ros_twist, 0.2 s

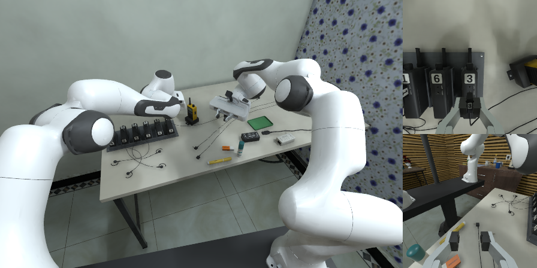R 623 -243 178, -70 69 -17, 71 71 0, 30. L 786 14 104, 25 4 -97, 14 -99 0, 8. Camera -83 -15 760, 72 -13 -68, -18 -98 0

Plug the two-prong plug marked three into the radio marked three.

right_twist: {linear: {x: 0.000, y: 0.000, z: 0.000}, angular: {x: 0.00, y: 0.00, z: 0.00}}
right_gripper: {position: 0.030}
left_twist: {linear: {x: 0.001, y: 0.007, z: -0.031}, angular: {x: -0.09, y: 0.02, z: 0.00}}
left_gripper: {position: 0.000}
